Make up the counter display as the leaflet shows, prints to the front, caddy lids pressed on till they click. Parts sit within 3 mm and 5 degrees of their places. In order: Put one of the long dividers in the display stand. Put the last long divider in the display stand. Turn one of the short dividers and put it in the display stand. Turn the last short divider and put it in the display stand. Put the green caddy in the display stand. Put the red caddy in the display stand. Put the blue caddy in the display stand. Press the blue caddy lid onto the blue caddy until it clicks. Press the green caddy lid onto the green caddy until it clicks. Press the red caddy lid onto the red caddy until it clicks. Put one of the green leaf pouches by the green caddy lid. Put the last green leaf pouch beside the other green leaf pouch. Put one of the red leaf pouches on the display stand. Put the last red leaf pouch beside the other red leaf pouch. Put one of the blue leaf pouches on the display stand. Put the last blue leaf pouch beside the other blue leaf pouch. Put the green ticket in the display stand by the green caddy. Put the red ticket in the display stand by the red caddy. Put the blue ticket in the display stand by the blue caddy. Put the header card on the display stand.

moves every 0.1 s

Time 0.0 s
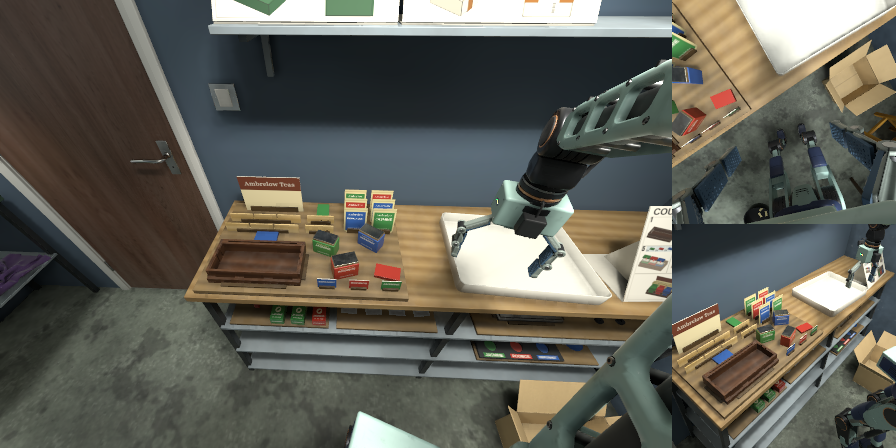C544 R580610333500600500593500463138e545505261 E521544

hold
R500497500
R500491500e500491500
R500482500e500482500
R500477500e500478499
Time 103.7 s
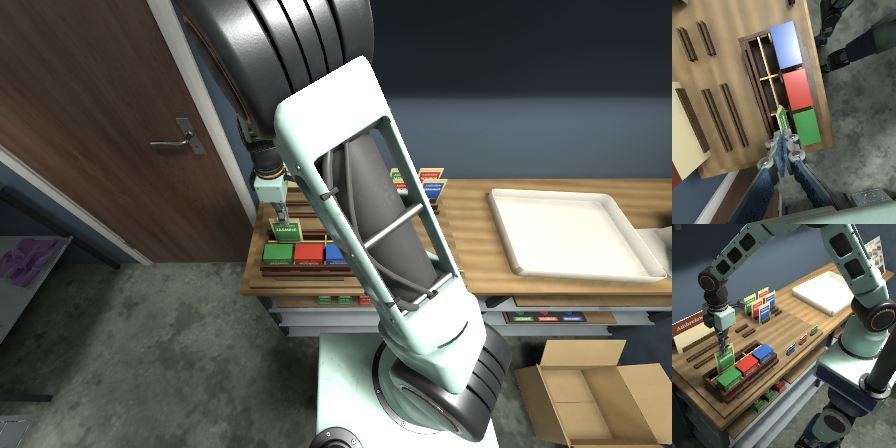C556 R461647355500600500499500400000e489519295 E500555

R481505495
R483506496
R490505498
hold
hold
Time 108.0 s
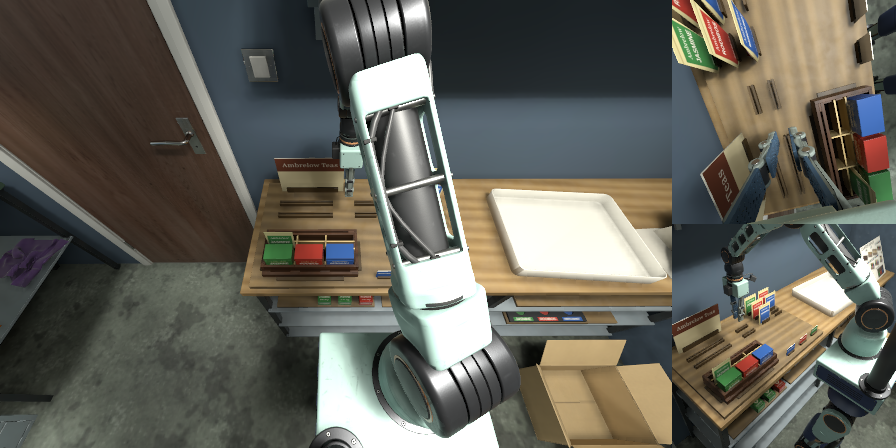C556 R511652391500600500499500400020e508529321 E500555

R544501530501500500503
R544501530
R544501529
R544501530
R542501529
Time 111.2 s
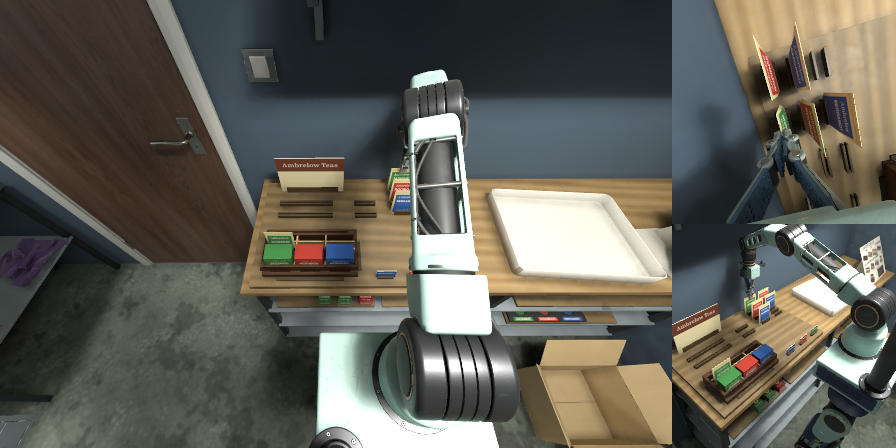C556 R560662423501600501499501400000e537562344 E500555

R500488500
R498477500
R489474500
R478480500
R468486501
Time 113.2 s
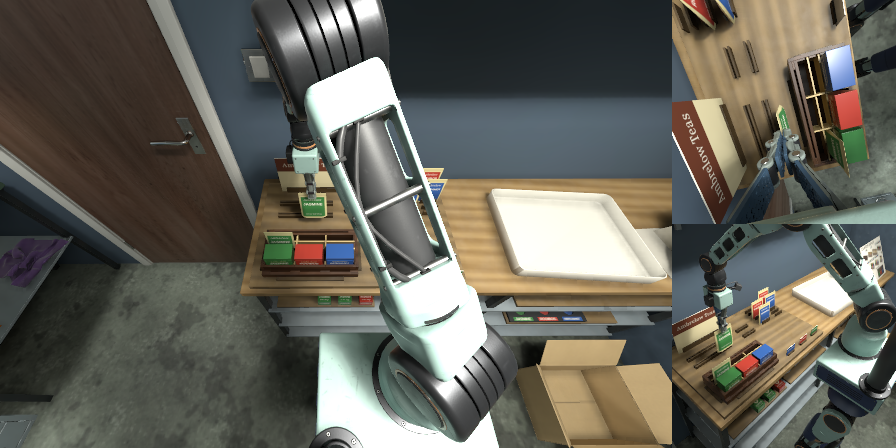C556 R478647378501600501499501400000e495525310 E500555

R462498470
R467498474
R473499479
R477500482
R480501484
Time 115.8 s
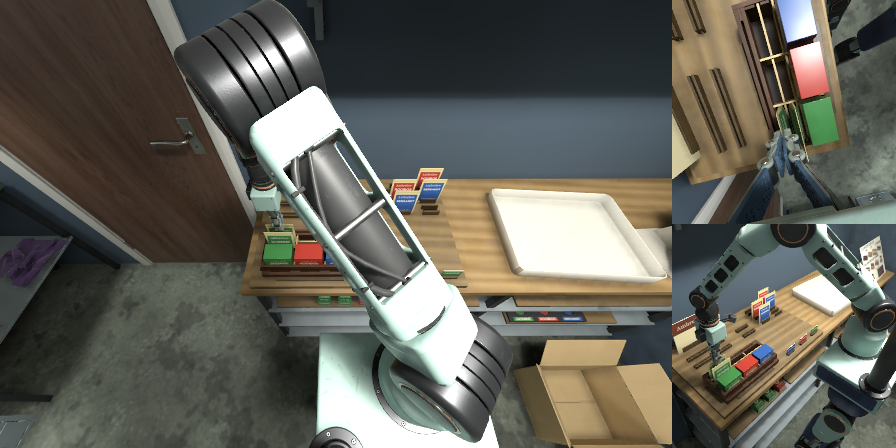C556 R455660360500600500499500400000e481529303 E500555

R499500500500500500510
R500500500500500500508
hold
R500499500
hold
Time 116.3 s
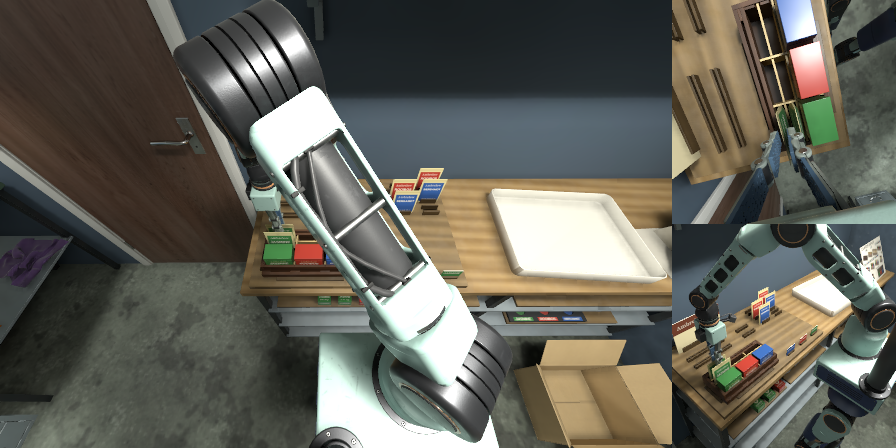C556 R455660360500600500499500400014e481529303 E500555

hold
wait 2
R501490500
R504480502
R513479506
R523486511
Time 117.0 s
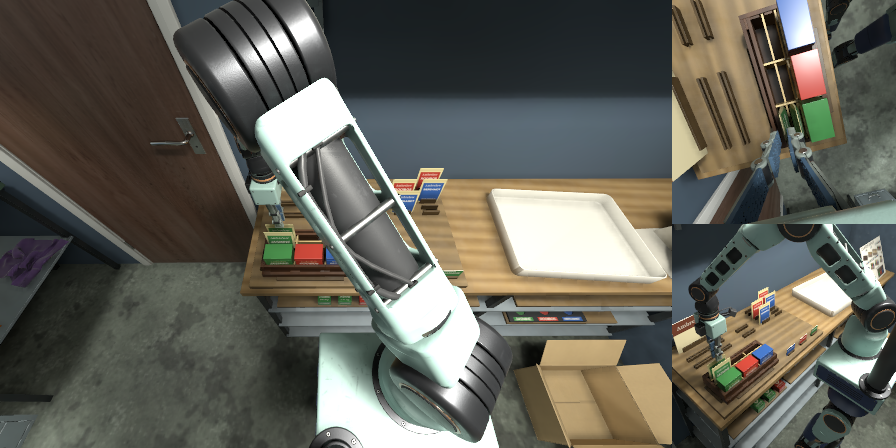C556 R457654361500600501499501400014e484526302 E500555

R528492514
R529496514499500500503
R531498515
R535499517
R541500519
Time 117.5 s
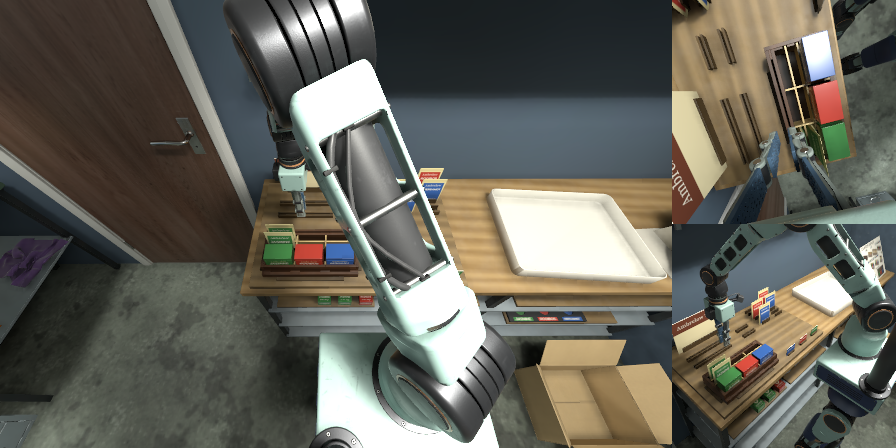C556 R474651370500600500499500400017e493524306 E500555

R545501521
R548501523
R548501523500500500503
R549501524
R548501524
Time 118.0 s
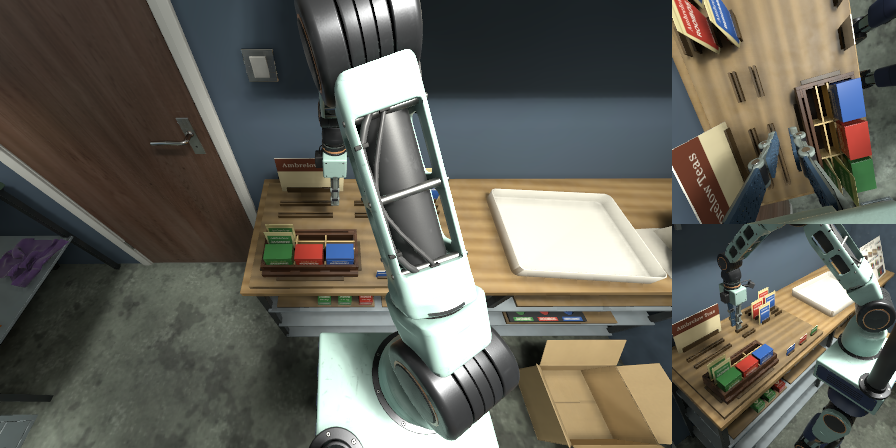C556 R500652382500600500499500400020e504525315 E500555

R549501523
R548501523
R549501524
R548501523501500500504
R549501523
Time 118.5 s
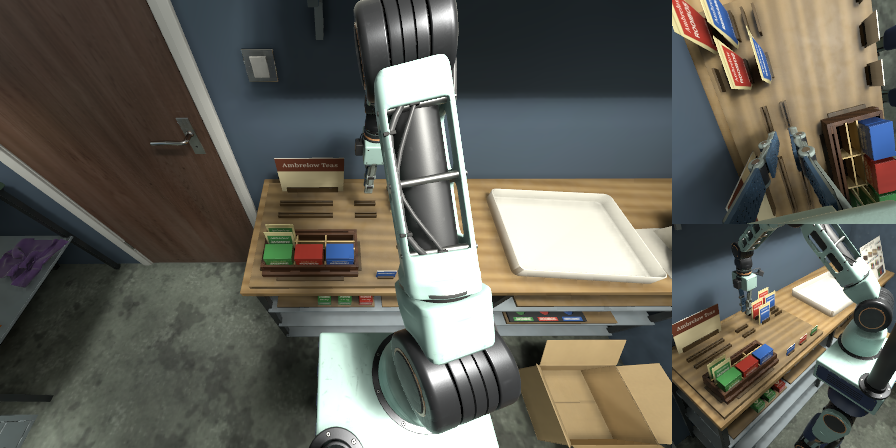C556 R524652393500600500499500400020e517530325 E500555

R546501522
R540501520
R534501516
R529501513
R525502512
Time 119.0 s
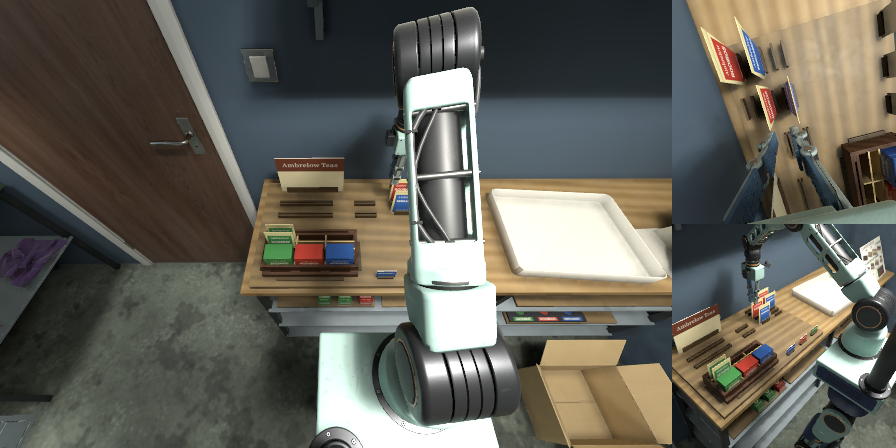C556 R548653404500600500499500400024e528538332 E500555

R521503510
R519504510
R517506509
R515507507
R509505504
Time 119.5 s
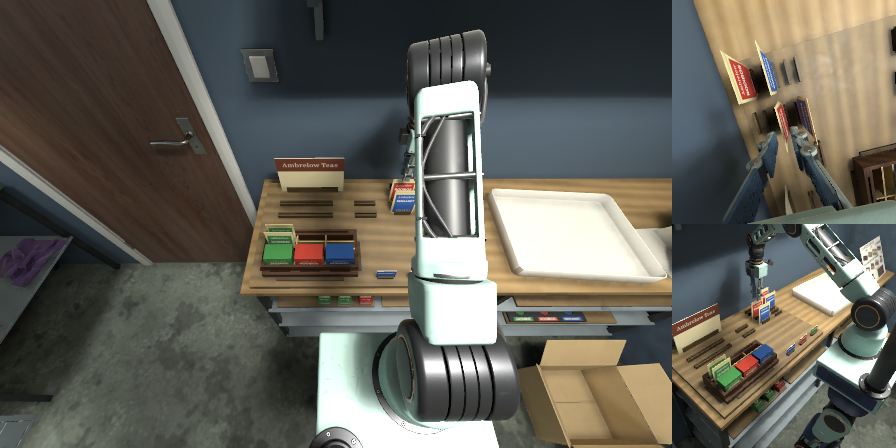C556 R558655409500600500499500400024e534544336 E500555

hold
hold
hold
R500506501500500500495
R500512500500500500488
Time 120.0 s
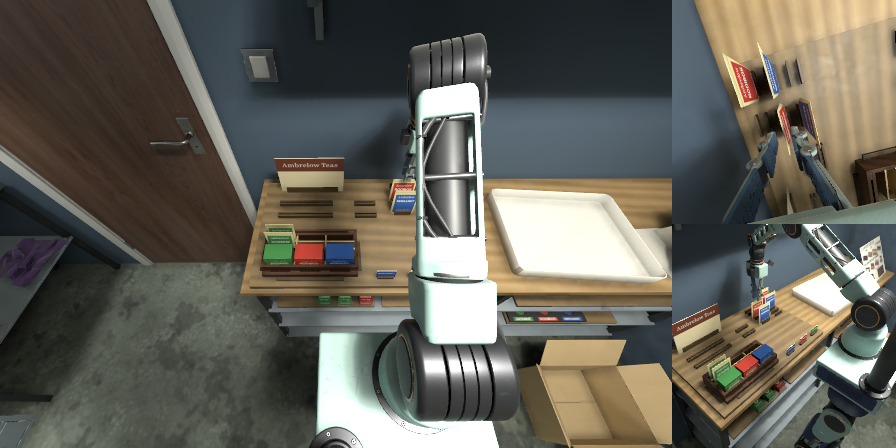C556 R559657410500600501499501400024e534545337 E500555

R500516500
R500514500
R501508500
hold
hold
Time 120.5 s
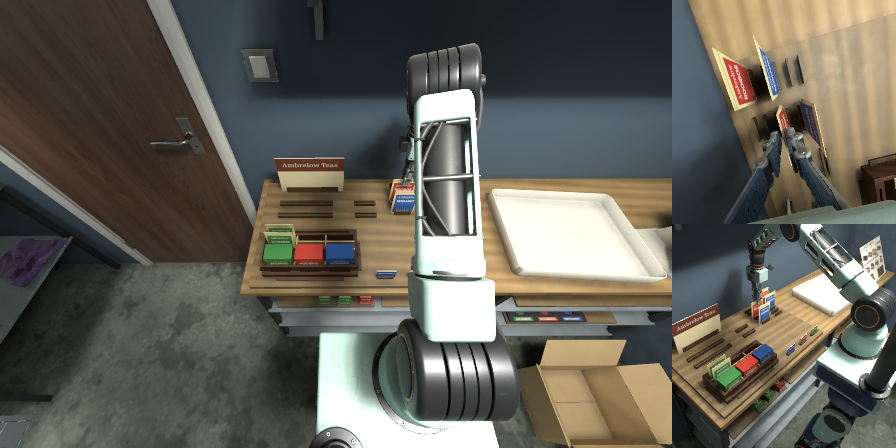C556 R560662409500600500499500400012e535548338 E500555

R499500500500500500488
hold
hold
hold
hold
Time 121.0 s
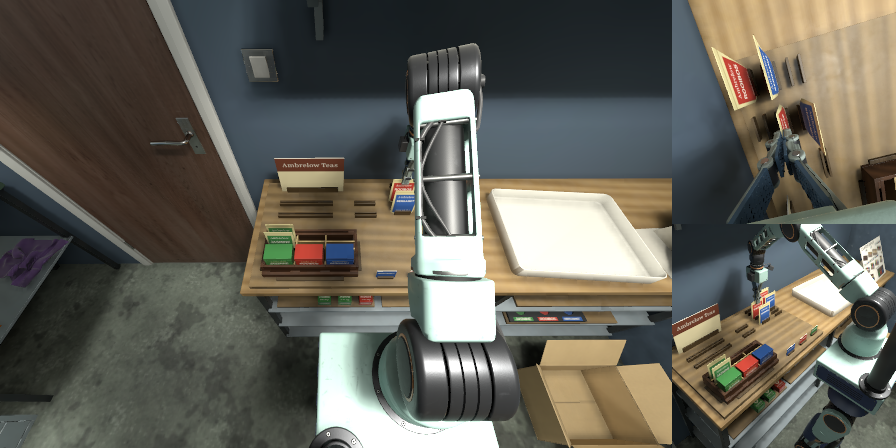C556 R559662409500600500499500400000e535548338 E500555

hold
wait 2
R500489500
R498479500
R491475500
R482479500
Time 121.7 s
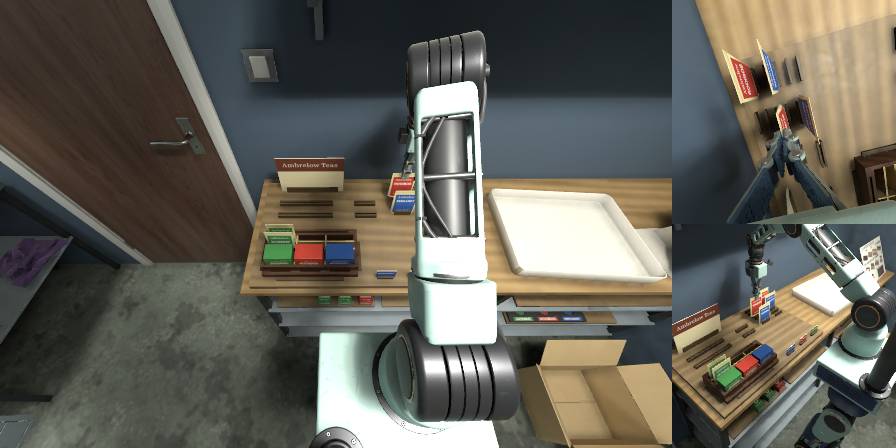C556 R557654410500600501499501400000e533544336 E500555

R473485500
R466491499
R458495495
R453496489
R453496480
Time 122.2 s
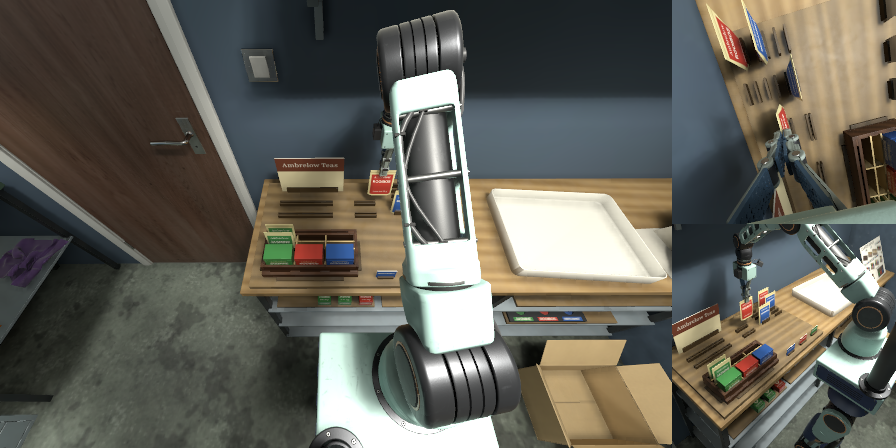C556 R535650406500600501499501400000e523538332 E500555

R455497471
R459497466
R462496464
R462496463
R462497463
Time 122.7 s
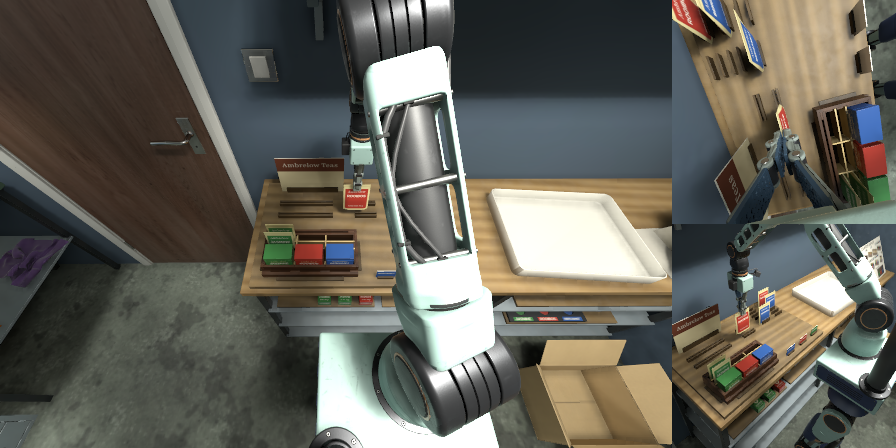C556 R513648387500600501499501400000e511526319 E500555

R463497464
R462497463
R463497463
R465497465
R469497470
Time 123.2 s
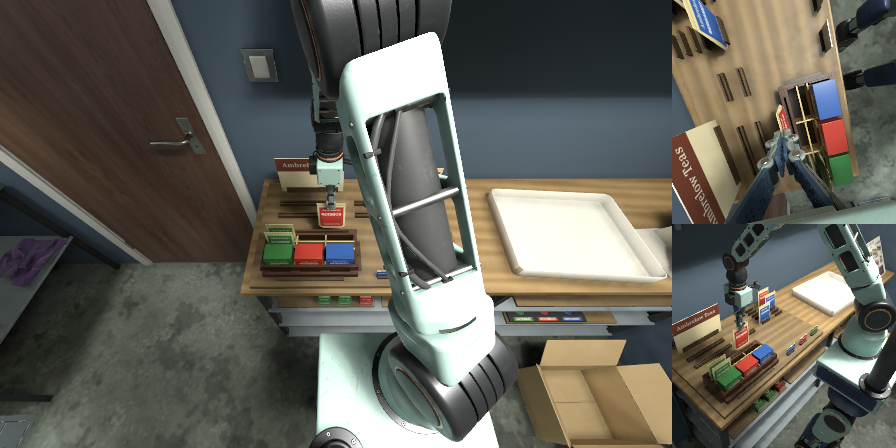C556 R493647368500600501499501400000e503518305 E500555

R475498475
R479500479
R482500482
R483500484
R484502485
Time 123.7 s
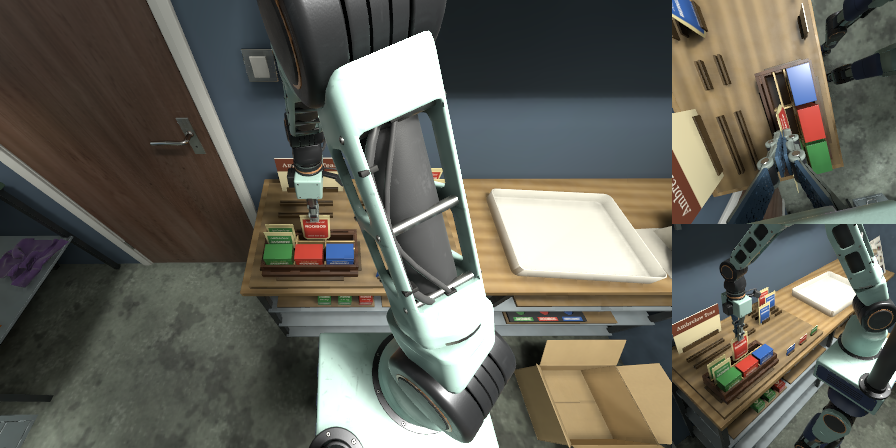C556 R482646357500600501499501400000e499515298 E500555

R486505486
R488506488
R493504494
hold
hold
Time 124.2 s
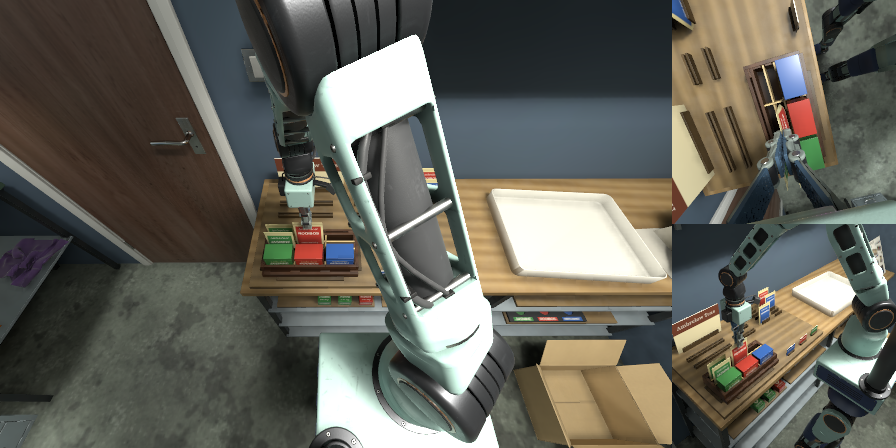C556 R478648353500600500499500400000e497515296 E500555

hold
R501502500
R501506500
R501510500
R500513500
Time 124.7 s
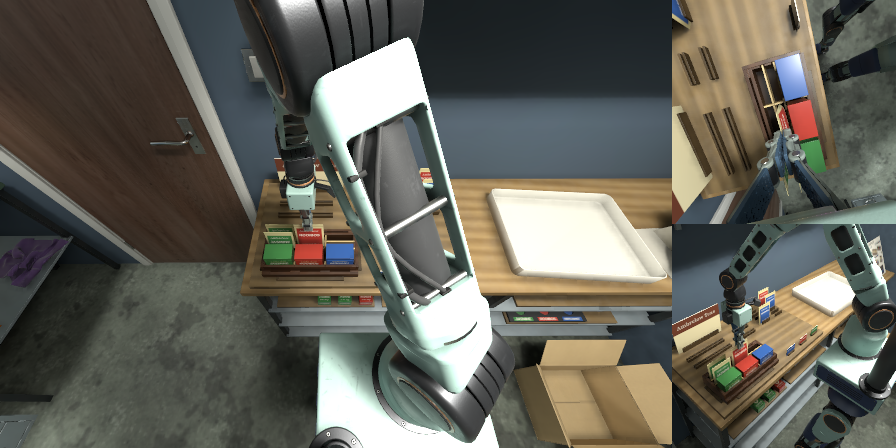C556 R478652353500600500499500400000e496516298 E500555

R500517500
R500519499
R500515500
R500511500
R500507500
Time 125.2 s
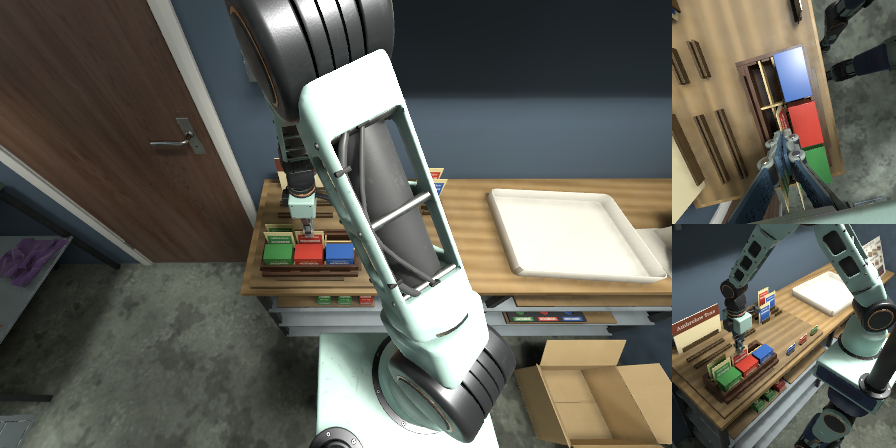C556 R478660353500600500499500400000e494520302 E500555

R500505500
hold
hold
R500500500500500500510
R500500500500500500508
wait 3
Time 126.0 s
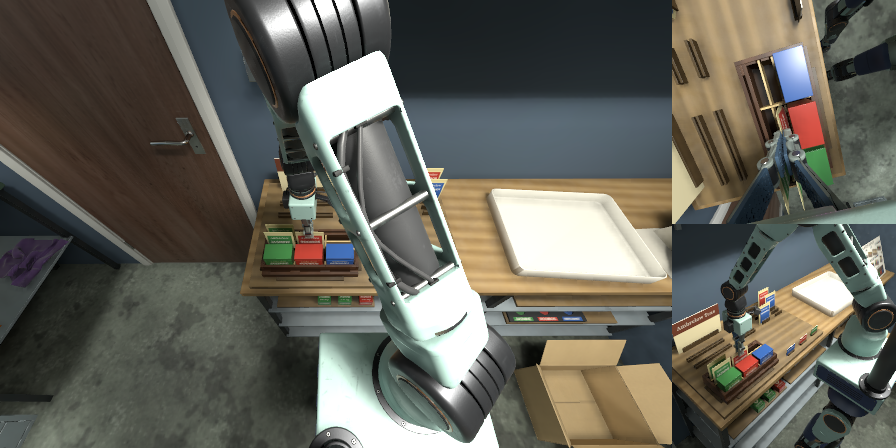C556 R478661353500600500499500400005e493521303 E500555

hold
hold
hold
R501489500
R504479502
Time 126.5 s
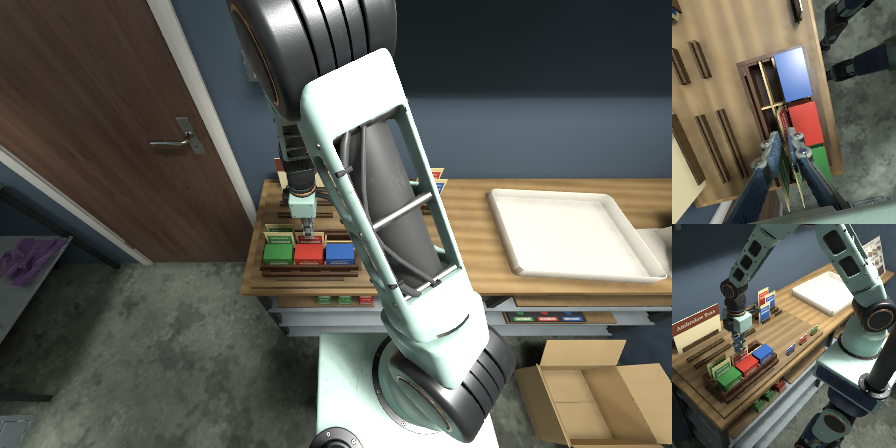C556 R479657353500600500499500400014e494520302 E500555

R512480507
R520487514
R525492518
R527495518500500500503
R529497519
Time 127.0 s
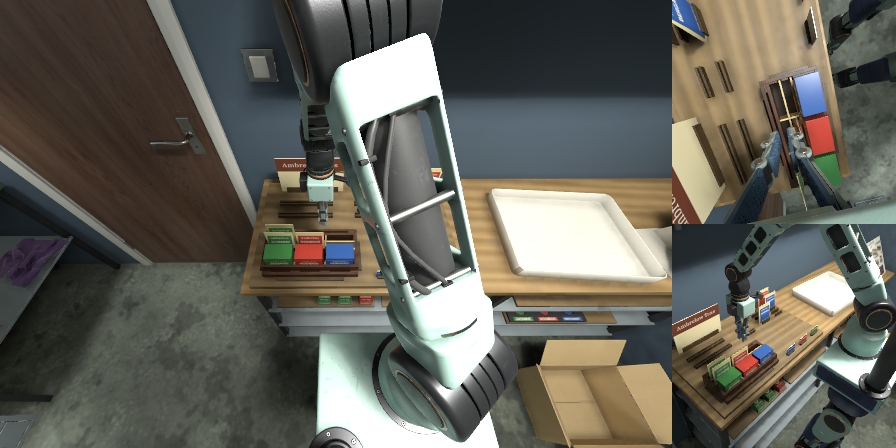C556 R491651361499600500499500400016e500517303 E500555

R533499522
R538500525
R543500528
R545501529
R545501529
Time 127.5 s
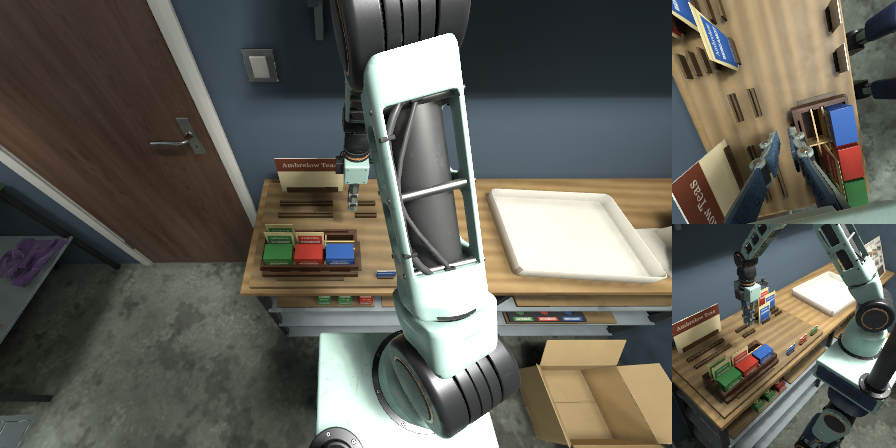C556 R513651376499600500499500400017e509520312 E500555

R545501530500500499503
R546501530
R545501530
R545501530
R545501530
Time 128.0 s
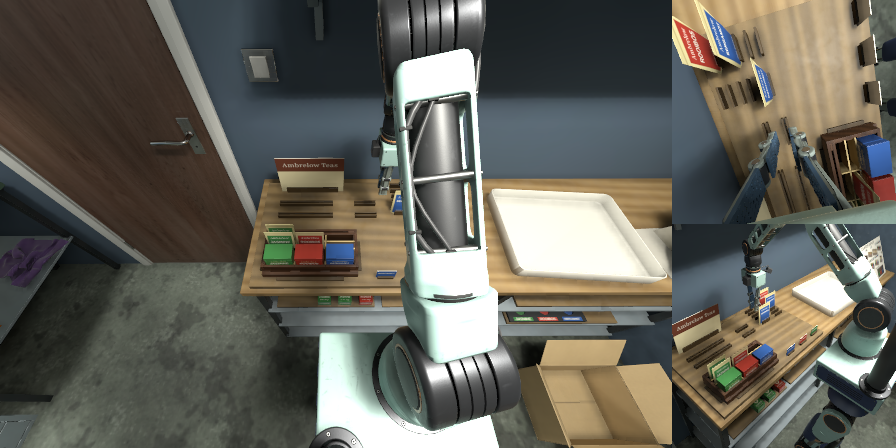C556 R536652391500600500499500400020e521528324 E500555

R545501529501500500503
R545501529
R545501530
R544501530
R544501529
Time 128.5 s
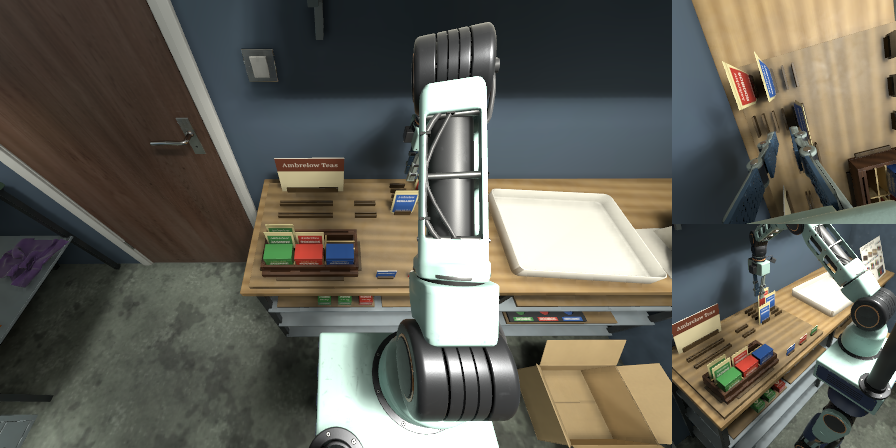C556 R563652408500600500499500400023e535541334 E500555

R538501525
R532501521
R526502517
R523502515501500500503
R520503514
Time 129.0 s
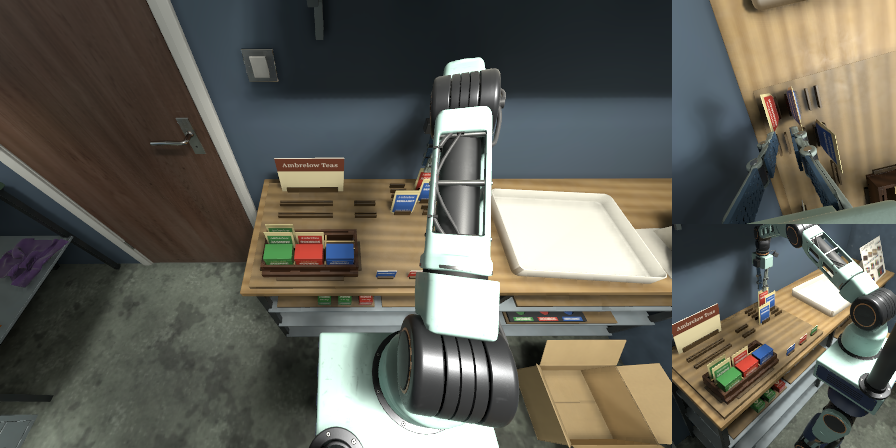C556 R579653418500600500499500400026e547556340 E500555

R518503513
R517506511
R514508509
R508506505
hold
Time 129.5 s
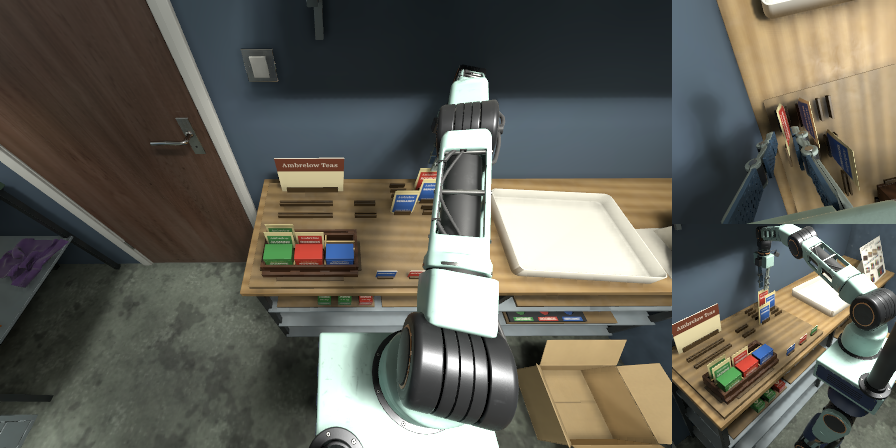C556 R586656423500600500499500400026e554569343 E500555

R500499501
hold
hold
R500506500500500500493
R500512500500500500486
